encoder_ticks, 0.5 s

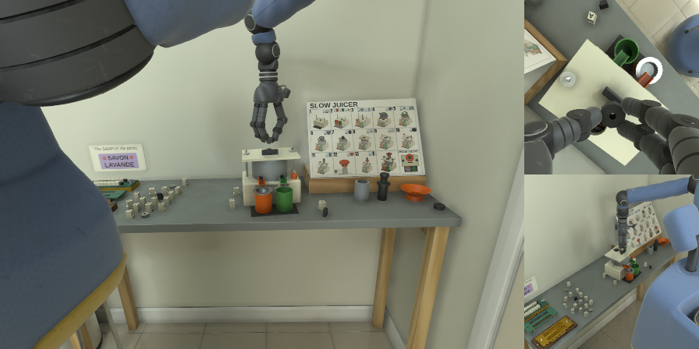R joints 117 36 -120 99 -74 20 5, 797 -249 235, -1 0 -100, -82 58 1, 19, tips 0 -23 176, 15 20 178, -15 18 177. Torso joints 726. Base. Camera -116 -451 426, 91 24 -33, 24 -97 -4
3384,2462,682,3176,1202,2270,2104,19,0,-23,176,15,20,178,-15,18,177,726,0,0,2048

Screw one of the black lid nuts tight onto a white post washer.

3353,2400,718,3193,1214,2257,2186,4,0,-7,170,15,6,173,-15,7,174,726,0,0,2048
